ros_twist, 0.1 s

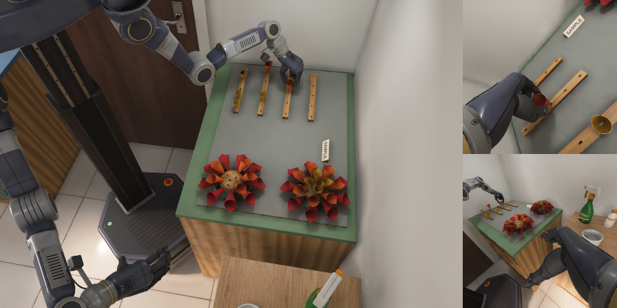R 501 -122 174, -55 42 -72, 52 85 10, 96, tips 15 -12 123, 21 106 124, 4 106 125, -13 107 122, -28 104 102. L 255 699 80, -3 -2 -100, -91 -42 3, 9, tips 15 -29 124, 15 -62 125, 7 -44 67, -10 -40 59, -21 -41 54. Base. Camera 899 -103 1066, -45 34 -83, 65 76 -5

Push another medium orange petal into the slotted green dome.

right_twist: {linear: {x: 0.000, y: 0.000, z: 0.000}, angular: {x: 0.00, y: 0.00, z: 0.00}}
right_gripper: {position: 0.096}
right_thumb: {thumb_x: 0.000, thumb_y: 0.000, thumb_z: 0.000}
right_index: {index_x: 0.000, index_y: 0.000, index_z: 0.000}
right_middle: {middle_x: 0.000, middle_y: 0.000, middle_z: 0.000}
right_ring: {ring_x: 0.000, ring_y: 0.000, ring_z: 0.000}
right_little: {little_x: 0.000, little_y: 0.000, little_z: 0.000}
left_twist: {linear: {x: -0.002, y: -0.009, z: 0.040}, angular: {x: 0.02, y: 0.00, z: 0.10}}
left_gripper: {position: 0.000}
left_thumb: {thumb_x: 0.000, thumb_y: 0.000, thumb_z: 0.000}
left_index: {index_x: 0.000, index_y: 0.000, index_z: 0.000}
left_middle: {middle_x: 0.000, middle_y: 0.000, middle_z: 0.000}
left_ring: {ring_x: 0.000, ring_y: 0.000, ring_z: 0.000}
left_little: {little_x: 0.000, little_y: 0.000, little_z: 0.000}
cmd_vel: {linear: {x: 0.000, y: 0.000}, angular: {z: 0.00}}
